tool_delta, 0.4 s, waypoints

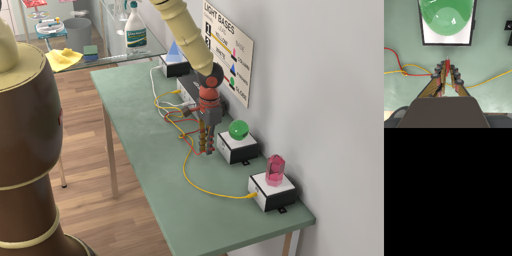R 62 971 1256, 0 100 0, 43 1 -91, 11. Base. Camera 1026, 1 58 82, 100 -1 0

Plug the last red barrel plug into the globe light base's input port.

R511500511499501505489 B500500500
